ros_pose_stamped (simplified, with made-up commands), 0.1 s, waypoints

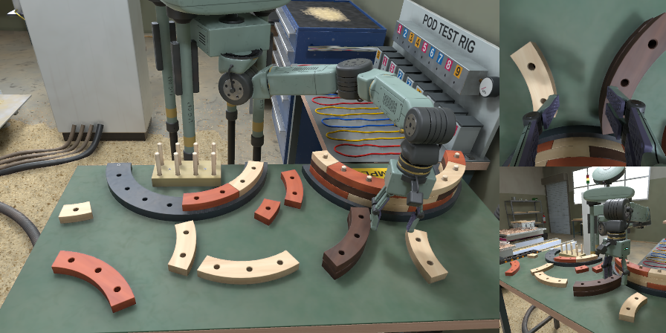R 842 90 62, -2 -1 -100, -62 -79 2, 67. Base. Camera 1244 -490 636, -72 38 -58, 44 90 4
pose: {position: {x: 0.8420, y: 0.0895, z: 0.0623}, orientation: {x: 0.945, y: -0.326, z: -0.006, w: 0.006}}
gripper: {position: 0.0670}
base: {forward: 0.0000, left: 0.0000, turn_left: 0.000}

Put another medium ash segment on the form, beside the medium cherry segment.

pose: {position: {x: 0.8893, y: 0.1376, z: 0.0452}, orientation: {x: 0.967, y: -0.253, z: 0.000, w: 0.001}}
base: {forward: 0.0001, left: 0.0000, turn_left: 0.000}
